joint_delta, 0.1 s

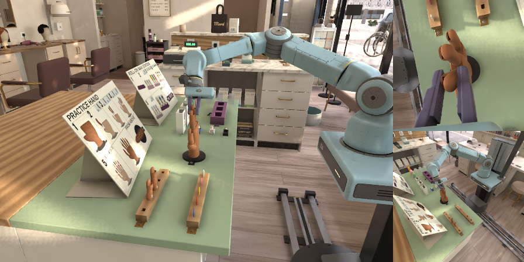R joints 44 71 71 78 -53 76 84, 659 -22 194, -1 57 -82, 100 0 -1, 17. Torso joints 560. Base. Camera 495 876 514, 14 -91 -40, -99 -16 0

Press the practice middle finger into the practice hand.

R500513505499486499505483 B500500500
